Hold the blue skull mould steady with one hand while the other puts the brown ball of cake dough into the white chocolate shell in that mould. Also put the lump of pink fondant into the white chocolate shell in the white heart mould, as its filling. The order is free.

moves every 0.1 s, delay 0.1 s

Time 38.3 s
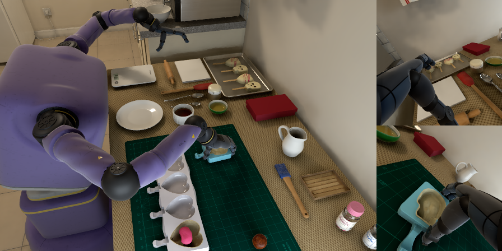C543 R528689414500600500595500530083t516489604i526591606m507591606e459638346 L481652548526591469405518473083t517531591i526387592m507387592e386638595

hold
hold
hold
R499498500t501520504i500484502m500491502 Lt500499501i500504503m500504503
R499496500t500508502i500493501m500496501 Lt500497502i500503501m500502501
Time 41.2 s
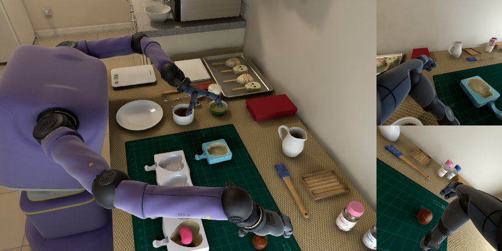C543 R550673332500600500600500507083t517482601i526599602m507599602e454638341 L516672449521576439405503470083t517527595i526392596m507392596e444640536

L515508455495500500500e504513448
L512507462496500500500e500511454
L506504478497499500500
hold
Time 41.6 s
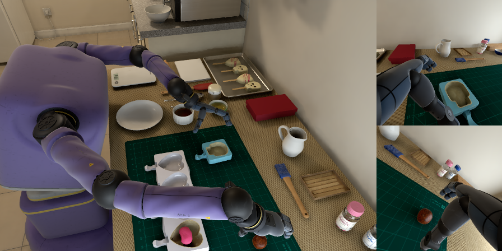C543 R550673332500600500600500507083t517482601i526599602m507599602e454638341 L523675429520572434405499470083t517527595i526392596m507392596e446646513

R498497502
L499498502
Rt500504502i500494503m500494503 L499500500t500497503i500505504m500505504
R498500501t500511505i500488504m500488504 L499510495t500495504
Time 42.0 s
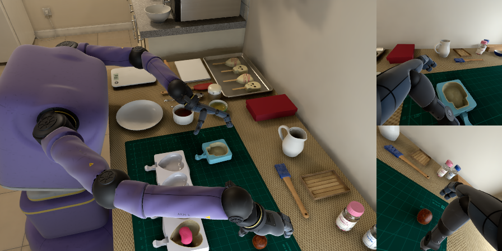C543 R550673332500600500600500507083t517482601i526599603m507599603e454638341 L523675429521572434405500470083t517527595i526392596m507392596e446646513

R498504501i500488504m500488504 L500522490t500495503i500505504m500505504
R499512502t500511503i500490502m500490502 L500524490
R500518504t500510501i500487500m500487500 L500520493i500501500m500501500
R499521504i500489500m500489500 L499515496i500503501m500502501
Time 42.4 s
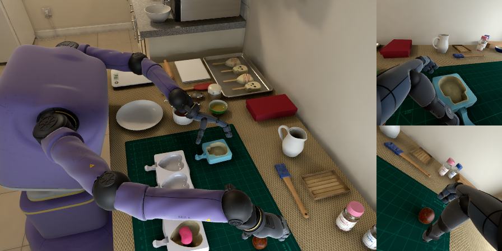C543 R550677333500600500600500507076t517494606i526586607m507586607e454639341 L524684425521572434405500470083t517522598i526398601m507398601e446650509

R498522503t500505500i500496500m500496500 L499512498t500501500i500500499m500500499
R498519501t500505500i500497500m500497500 L499505499t499500500i500499500m500499500
R498514501t500501500i500499500m500499500 Li500499500m500499500
R498507501t500504501i500496500m500497500 Lt500499500
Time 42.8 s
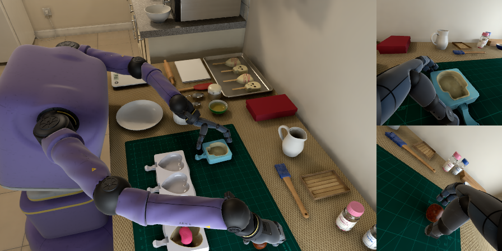C543 R551687333500600500600500507060t517502606i526578607m507578607e454643340 L524689424521572434405500470083t517522599i526398601m507398601e445654506

Rt500502500i500499500m500499500
Rt500504500i500498500m500499500 L498499501
Rt500507500i500496500m500498500
Rt500499500i500499500m500499500
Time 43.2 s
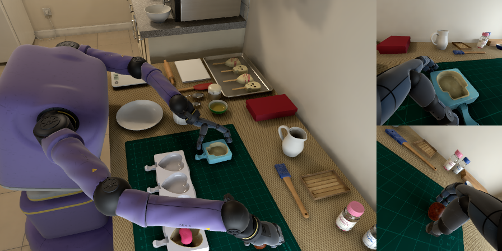C543 R551689333500600500600500507053t517506606i526575607m507575607e454644340 L524689424521572434405500470083t517521599i526398601m507398601e445654506

Rt500498500i500501500m500501500 L498498501
R498497502
L498497502
R497497502
L498498501
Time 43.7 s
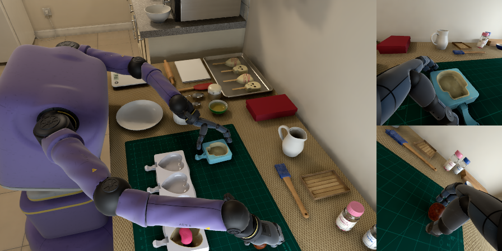C543 R551688334500600500600500507056t517505606i526576607m507576607e454644340 L524689424521572434405500470083t517521599i526398601m507398601e445654506

hold
hold
Rt500511500i500488500m500488500 Lt500492505i500513506m500513506
Lt500489506
